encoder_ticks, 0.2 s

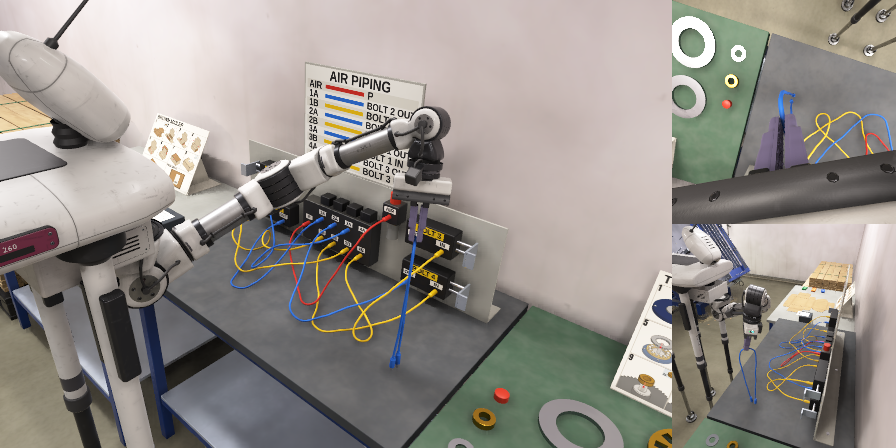R joints 13 112 70 55 -111 -115 70, 630 -421 1236, -18 -10 -98, -49 87 0, 5. Torso joints 650. Base. Camera -150 -853 1705, 69 57 -46, 65 -76 4
2196,3325,2841,2676,782,736,2845,5,650,0,0,2048

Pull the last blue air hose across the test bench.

2196,3325,2841,2676,782,736,2845,0,650,0,0,2048
